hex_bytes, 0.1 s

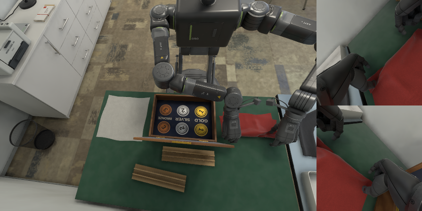R 257 811 217, 0 100 0, 6 0 -100, 28, tips 15 17 125, 15 77 126, 6 43 73, -10 41 63, -22 40 57. L 444 811 196, 0 100 1, 29 -1 96, 28, tips 15 -17 124, 15 -77 125, 6 -43 74, -10 -41 63, -22 -39 59. Base. Camera 835, -10 89 43, 99 11 0

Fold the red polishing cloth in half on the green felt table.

8057EA77D800800800B4880080080080080080080080080080080080080080080080881777F800800800B40800800800800800800800800800800800800800800800800800800
